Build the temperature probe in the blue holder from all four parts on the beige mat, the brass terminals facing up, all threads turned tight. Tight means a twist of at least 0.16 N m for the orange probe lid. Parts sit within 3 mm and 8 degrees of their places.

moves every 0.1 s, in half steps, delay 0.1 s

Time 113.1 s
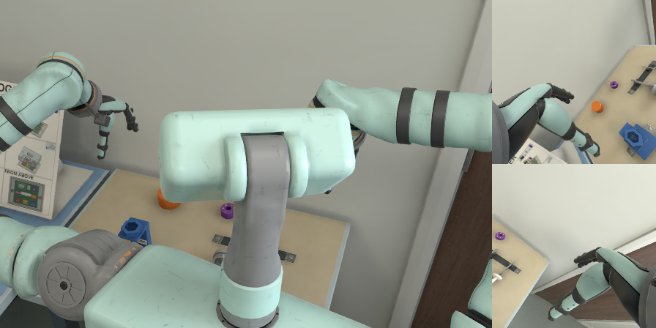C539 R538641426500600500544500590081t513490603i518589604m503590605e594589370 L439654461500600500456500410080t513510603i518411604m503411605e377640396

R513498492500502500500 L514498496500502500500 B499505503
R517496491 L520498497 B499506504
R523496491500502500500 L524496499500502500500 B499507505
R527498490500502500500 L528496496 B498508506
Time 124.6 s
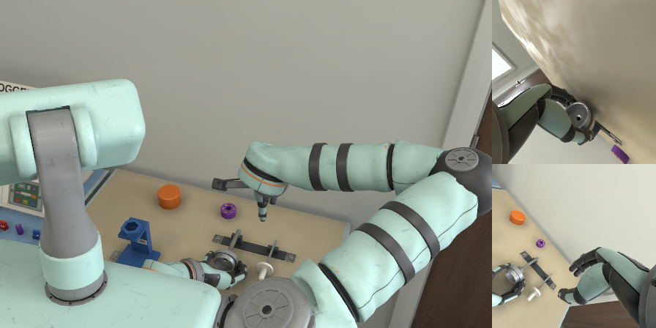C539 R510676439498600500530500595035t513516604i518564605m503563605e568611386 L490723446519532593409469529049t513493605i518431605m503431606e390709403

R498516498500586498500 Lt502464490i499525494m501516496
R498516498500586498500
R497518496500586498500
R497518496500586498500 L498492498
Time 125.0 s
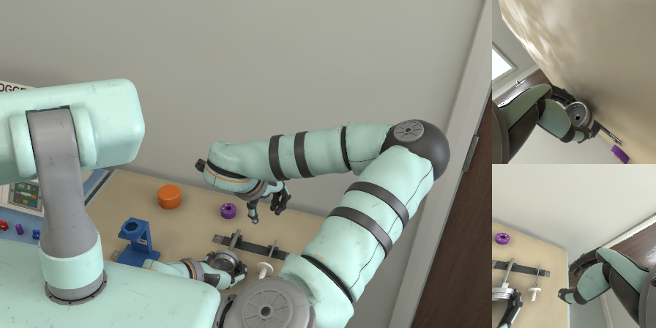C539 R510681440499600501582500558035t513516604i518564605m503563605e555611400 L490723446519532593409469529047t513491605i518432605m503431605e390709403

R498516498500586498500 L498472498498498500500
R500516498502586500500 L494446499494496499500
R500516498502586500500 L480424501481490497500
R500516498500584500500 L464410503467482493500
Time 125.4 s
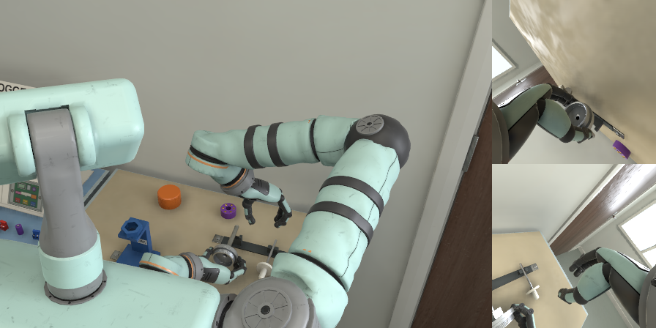C539 R510685440500600502600500495035t513516604i518564605m503563605e546616408 L489718446518535592409470529047t513491605i518432605m504431605e391708404

R500518498500584500500 L450408505454474489500e527500504
R500518498502584498500 L443410508446470488500e528490524
R500518498502584498500 L441414509442470488500e525476545
R500516498500584500500 L439420511442468488500e522468551
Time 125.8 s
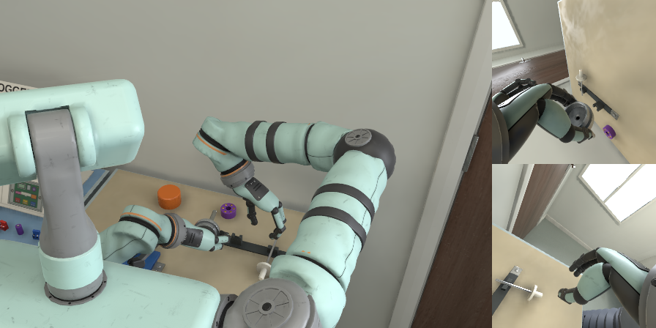C539 R510689440502600502576499435035t513516604i518564605m503563605e544625411 L478700447507562578403485520047t513491605i518432605m504431605e395707406

R500516498500584500500e518554495 L439426511442468490500e519466550
R500518498502586500500 L439432511442468488500e506460554
R500518498502586500500 L437440511442468488500
R500516498500584500500 L435446513440468489500
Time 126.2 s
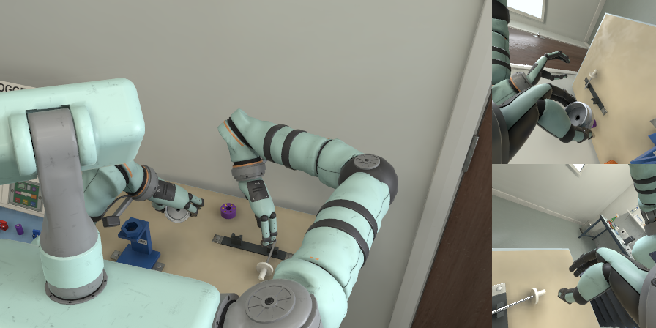C539 R509693440504600500521500402035t513516604i518564605m503563605e548638410 L465685448500589545400500501047t513491605i518432605m504431605e398700417

R500516498500584498500 L435452513440468489500
R502518498500586498500 L433458514440468489500
R502518498500586500500 L433466512440470489500e426460519
R500516498500584500500 L439474511444472488500e436474503
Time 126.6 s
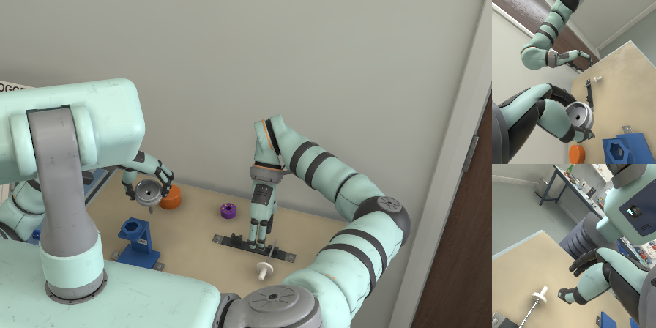C539 R510698440504600498458500409035t513516604i518564605m503563605e555655403 L451676450503600503403504477047t513491605i518432605m504431605e382688428

R499516496500584498500e511590448 L455494509458478492500e456494490
R502518498500586498500 L472514504475486496500
R502518498500586500500 L488514500488494498500
R502516498500586500500
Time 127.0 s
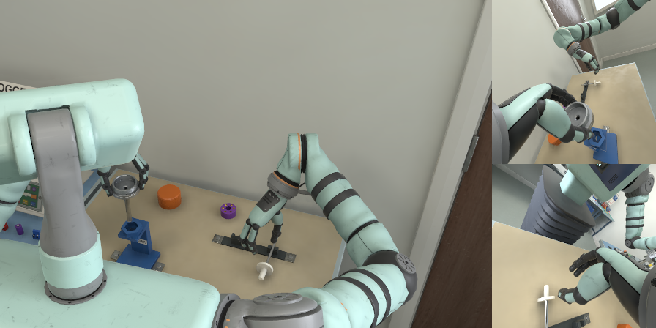C539 R510702440503600495411500454035t513516604i518564605m503563605e558674392 L441675451512595473408501461047t513491605i518432605m504431605e372686426

R502518498500584500500e483576440
R500520498500578500500
R499530496500558500500
R497536496500532500500e493526467
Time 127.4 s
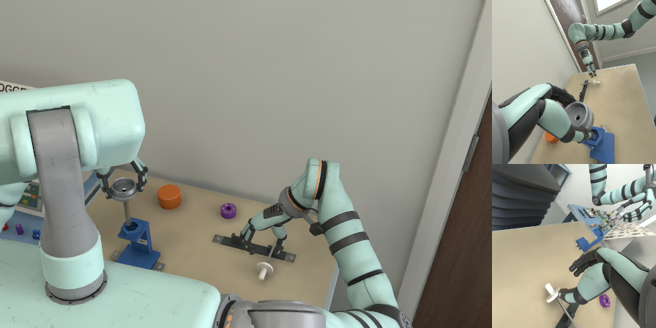C539 R510707440499600495401500515035t513516604i518564605m503563605e555690378 L441676451513595471408500461047t513491605i518432605m504431605e372687426

R497524496500512500500e502506486
hold
R500500498500500500500
hold
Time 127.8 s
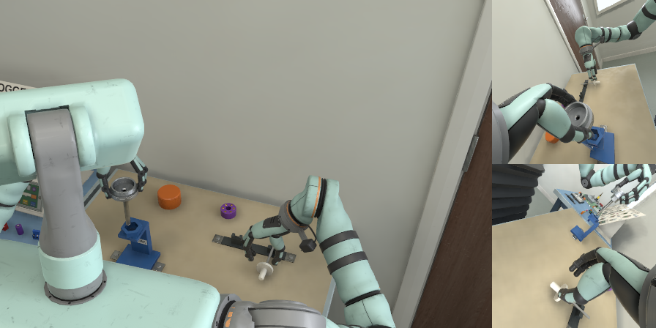C539 R510712440499600495404500529035t513516604i518564605m503563605e555694373 L441676451512595471408500461047t513491605i518432605m504431605e372687426

R500496498
hold
hold
R502496498
hold
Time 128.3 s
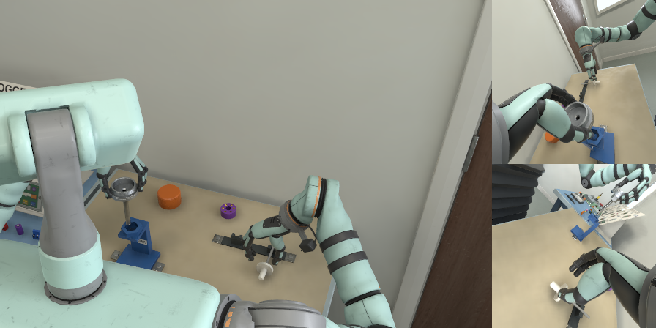C539 R510712440499600495404500529035t513516604i518564605m503563605e555694373 L441676451512595471408500461047t513491605i518432605m504431605e372687426

L501496496
hold
L500496498
L500498498502498500500
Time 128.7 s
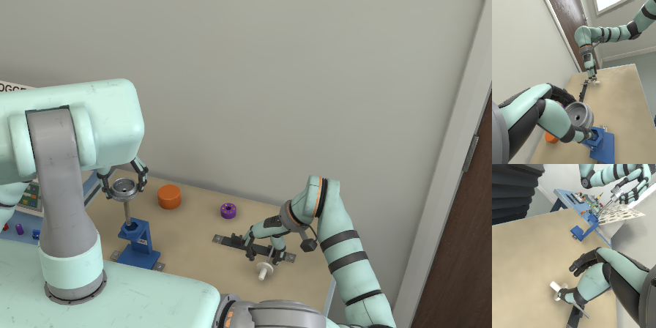C539 R510712440499600495404500529035t513516604i518564605m503563605e555694373 L441676451512595471408500461047t513491605i518432605m504431605e372687426

L499500496504496497500
L499504496
L499508496t504464490
L502508498
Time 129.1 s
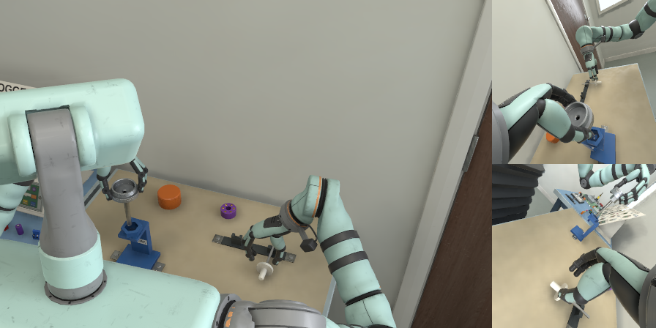C539 R510712440499600495404500529035t513516604i518564605m503563605e555694373 L441677451514595473409502459047t513491605i518432605m504431605e372688424

L502508498
L500508498
L498506498
L500506498
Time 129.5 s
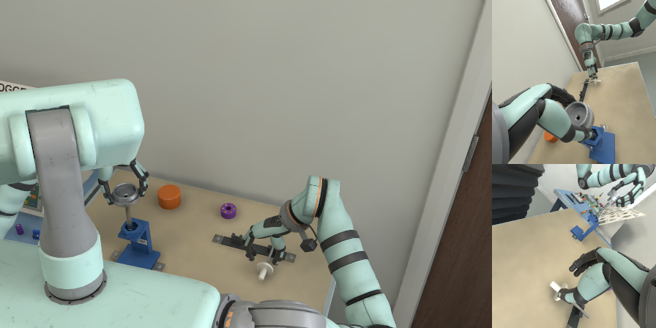C539 R510712440499600494404500529035t513516604i518564605m503563605e555694373 L441680451514595473409502459047t514491605i518432605m504431605e373690423

L500506498
L500506498
L500496498t500464490
hold
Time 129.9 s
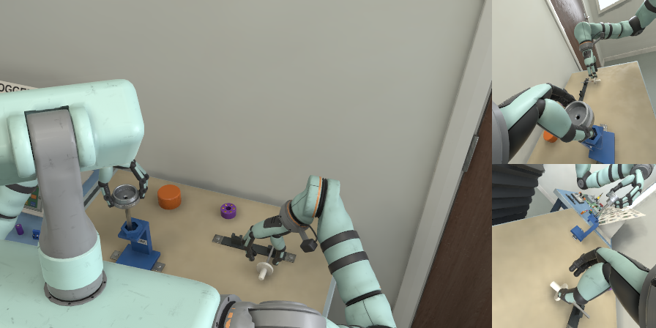C539 R510712439499600495404500529035t513516604i518564605m503563605e555694373 L441681450514595473409502459047t516491605i518432605m504432605e373691422

hold
hold
hold
hold
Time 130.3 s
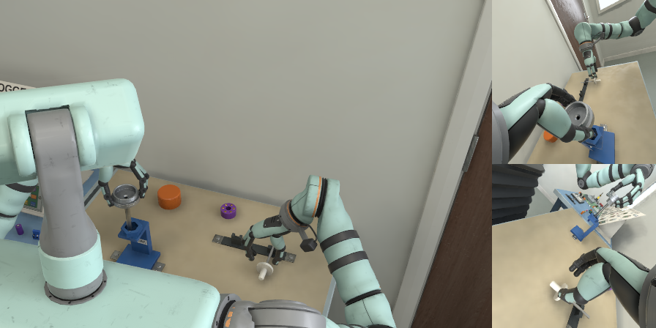C539 R510712440499600494404500529035t513516604i518564605m503563605e555694373 L441680451514595473409502459047t515491605i518432605m504432605e373691423

L500498498500500498500
L498494500499502494500t499464490
L498492500501504492500
hold
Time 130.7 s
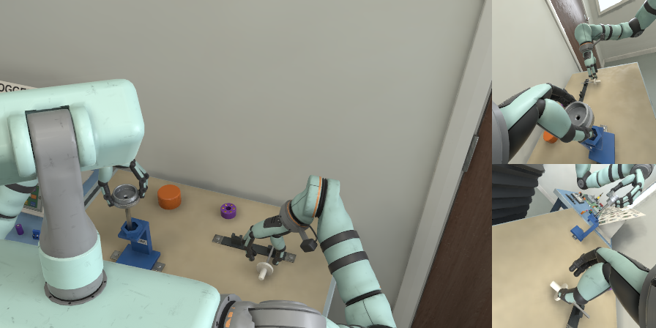C539 R510712440499600495404500529035t513516604i518564605m503563605e555694373 L441680450515595473409503459047t515491605i518432605m504432605e373691422

L500498498
L500502498
L500504498
L500506498
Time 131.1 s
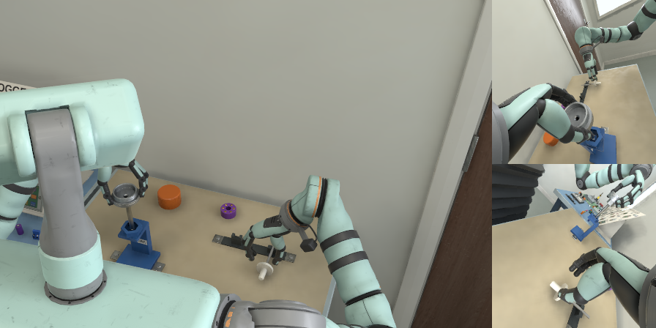C539 R510712440499600495404500529035t513516604i518564605m503563605e555694373 L441680451517595473408505461047t511491604i518432605m504431605e373692421

L500506498t504464490i499523495
L500502498
hold
hold
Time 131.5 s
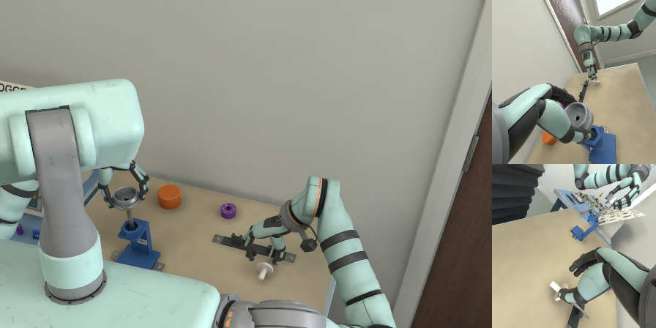C539 R510712440499600494404500529035t513516604i518564605m503563605e555694373 L441682451517595473408505461047t512491604i518433605m504431605e374693420

R499512496t500502500i500497500m500497500 L499516496500498500500
R497530496t500503500m500499500 L499534496e514530472
R497538494t501514497i500491498m500495499 L500544498500496500500e521536465
R497540494t500503500i500497500m500497500 L500546498e519534463
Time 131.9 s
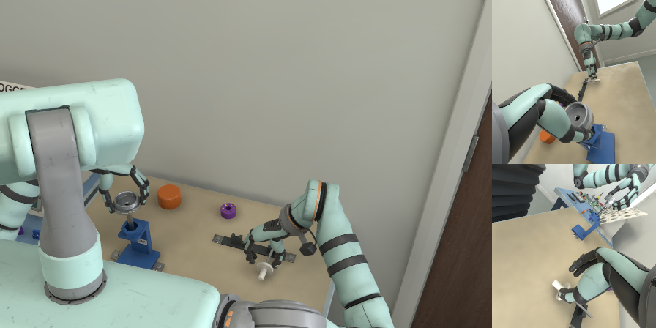C539 R510715439498600494404500529033t513517604i518562605m503562605e554695372 L441686451518595473409505460047t512491604i518433605m504431605e375696417

R499536496t500509498i500493499m500496499 L500544498500496500500e517530465
R499528496500502500500t499496502i500501501m500499501 L500538498e516526469
R499514496t500506499i500495499m500498500 L500526498e513518480
R500502498500500500500t500495501i500503500m500500501 L500516498
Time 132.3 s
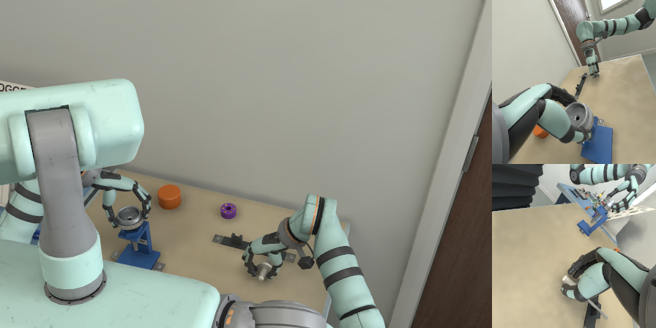C539 R510724439498600494405500530020t513525603i518556605m503558605e552698369 L441697451519594473410506457047t512491605i518433605m504431605e379703409

Ri500502500 L498510500
Rm500501500
hold
hold
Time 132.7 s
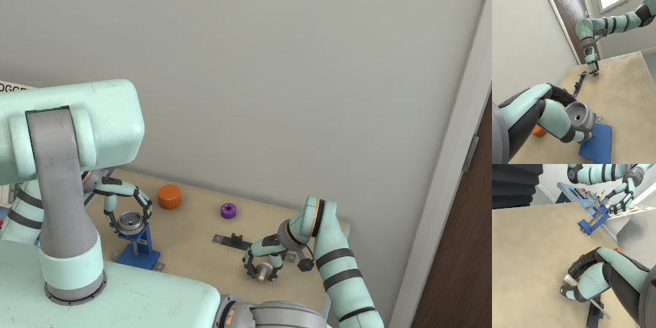C539 R510724439498600494405500530025t513521604i518558605m503558605e552698369 L441699451519594473410505457047t514491605i519432605m504431605e379705407

hold
hold
R498498500
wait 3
R498496498t500505500i500497500m500495500
hold
Ri500496500m500495500
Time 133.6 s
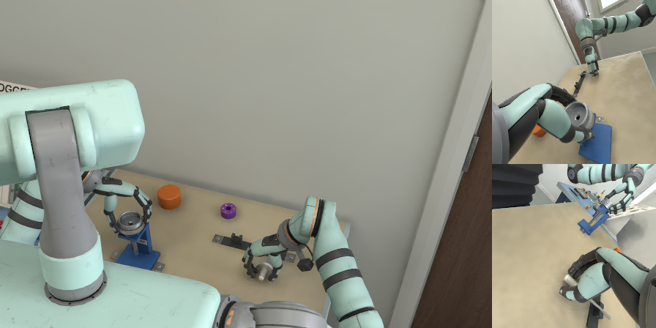C539 R509724439498600494405500530025t513520604i518558605m503558605e552698369 L441699451518594473410505457047t514491605i519432605m504431605e379705408

Rt500504500i500496500m500495500
Rt500503500m500495500
Rt500503500i500496500m500495500
Rt500504500i500496500m500495500
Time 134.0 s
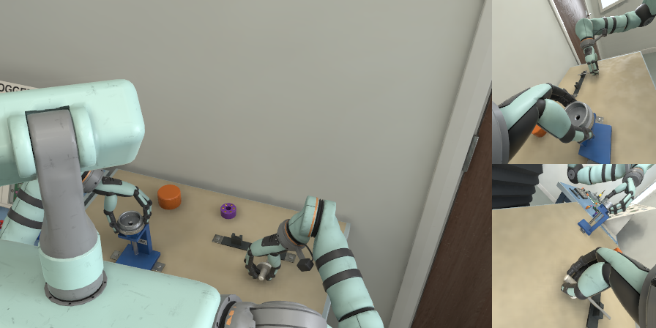C539 R509724439498600494405500530013t513526604i518553605m503550605e552698369 L441699451518594473410505457047t514491605i519432605m504431605e379705408

Ri500496500m500495500
Rt500499500i500496500m500500499
R498498498i500496500m500500499
Rt500503499i500499500m500497499
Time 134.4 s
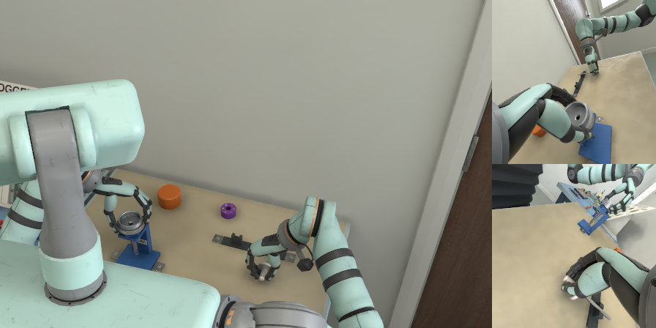C539 R509724439498600494405500530010t513526605i518549605m503549606e552698369 L441699451518594473410505457047t514491605i519432605m504431605e379705408

Rt500509498i500499499m500496499
Rt501513497i500497498m500495499
Rt501511497
Ri499495498
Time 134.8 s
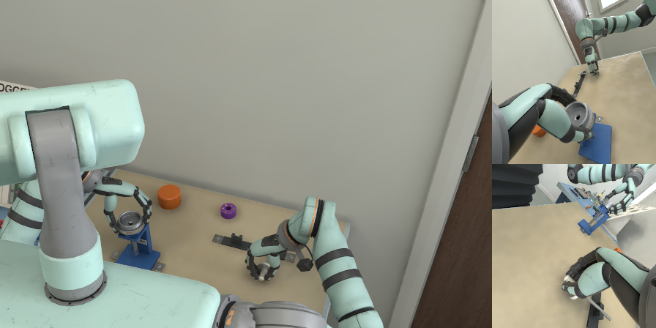C539 R509724439498600494405500530007t513528604i518549605m503548606e552698369 L441699451518594473410505457047t514491605i519432605m504431605e379705408

Rm501494497
R500492498 Lt502472494i498518497m501511498
R498474498 Lt500490499i499506499m500504499
R494452501498502502500 L498496498t500501500i500499500m500499500
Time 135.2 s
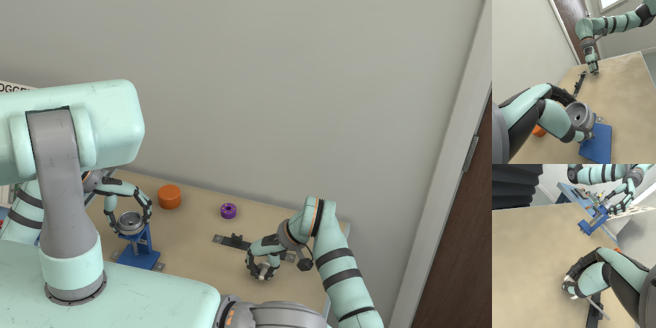C539 R509723439498600494405500530007t513529604i517549605m504548606e552698369 L441699451518594473410505457047t514491605i518432605m504431605e379705408

R480436505489504508500 Lt500501500m500499500
R465426509480506513500 L498492498t500502500i500499500m500499500
R449422511470508518500 L496478503t500502500i500498500m500498500
R438424515463510524500 L493464507t500506500i500495500m500495500
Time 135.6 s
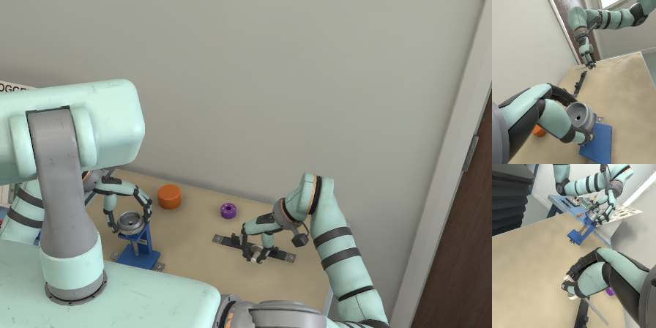C539 R504709440491598484406497533007t514528604i517549605m504547605e552694376 L441698451518594473410505457052t514494604i519430605m504429606e379704408

R434426516461512526500 L482450513t499509500i500489500m500488500
R432428516461514526500 L468446517m500490500e471464537
R432432516460514528500t499508498 L447460522t499504500i499494500m500495500e465470521
R429434514460514528500 L429478524i499499500e456478504
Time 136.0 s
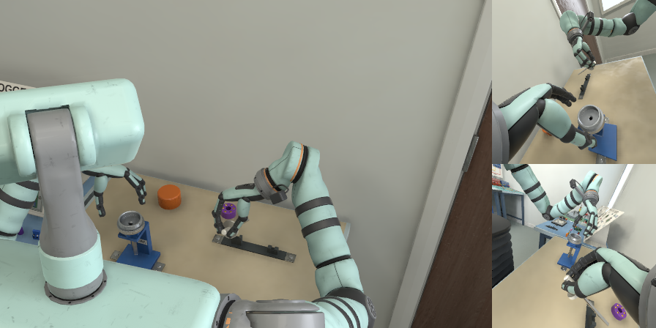C539 R488693443470585457411491544007t514528604i517549605m504547605e543690389 L436688454518595473410505457071t513503604i519420605m504419606e374698415

R427436515460514528500 L423490523t500499500e457482496
R425440515458514528500e436496530 L424494521e461484494
R423444515456514529500e443496522 L440496517e471488494
R421448515454516531500e436502515 L459498512
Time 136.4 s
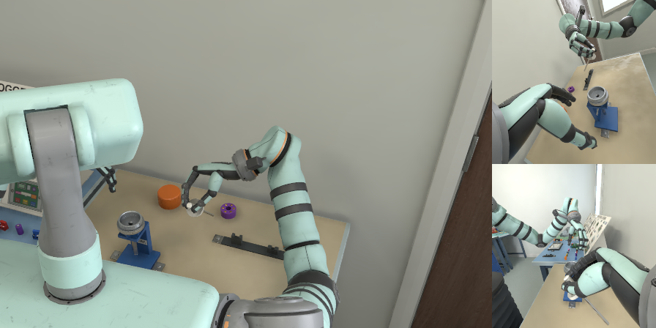C539 R474681446452563439417489555007t513528605i517548605m504547605e529689397 L421687459519594473410506457070t513502605i518419605m504419606e364694414

R421456515452518533500 L480498505
R419458514452518533500
R417464512452516533500e430514490 L502496498
R421472512454516531500e441514486
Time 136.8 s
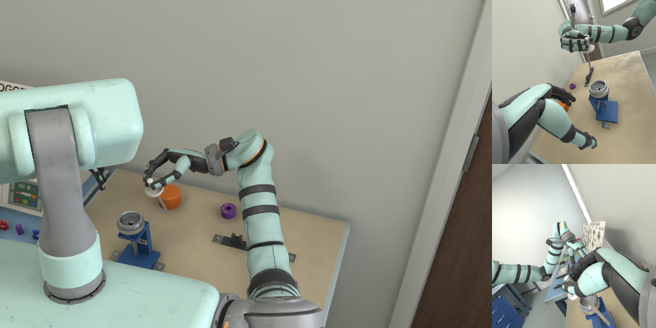C539 R453668450432520429427494568007t513528605i517548605m504547605e513691399 L415687461519594473410506457070t513502605i518419605m504419606e361693414

R445494508467514521500
R470516502482508513500
R488516500493504507500t499509497i500496499
hold
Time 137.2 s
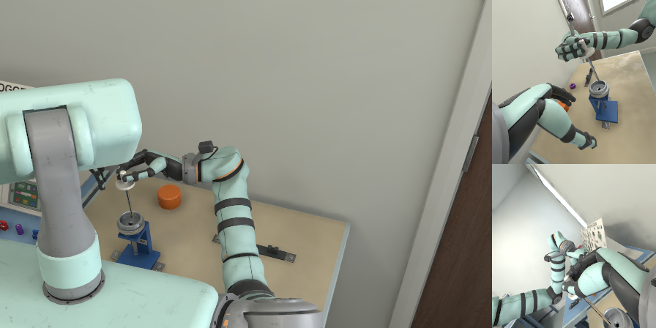C539 R442668452427494432432500574007t513528605i517548605m504547605e503694395 L415687461519594473410505457070t513502605i518419605m504419606e361692414

R502498498500502500500
hold
hold
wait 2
R503498495
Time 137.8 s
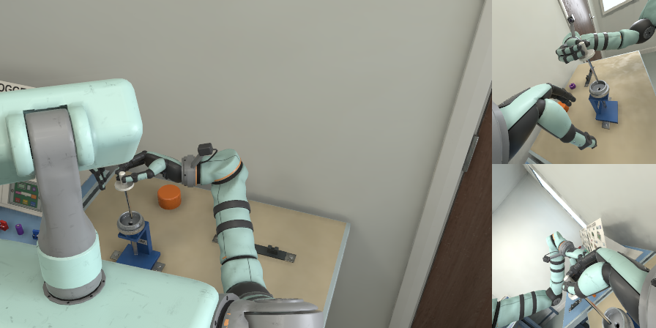C539 R441668452426494433433500574007t513528604i517548605m504547605e502694395 L415687461519594473410505457070t513502605i518419605m504419606e361692414

R505498495 L504498497
hold
hold
hold
